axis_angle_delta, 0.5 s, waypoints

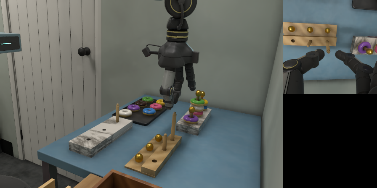R 913 31 158, 0 8 -100, 18 98 8, 25, tips 0 -25 175, 30 119 162, 0 23 178, -30 119 162. Camera 1001 -639 367, -26 92 -28, 96 28 5

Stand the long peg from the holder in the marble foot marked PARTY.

position: 1.2 -0.2 -0.8; rotation: -0.27 -0.72 0.65 0.5; gripper: 2.5; thumb: 0.0 0.0 0.0; index: 0.0 0.2 -0.2; middle: 0.0 0.0 0.0; ring: 0.0 0.1 -0.2
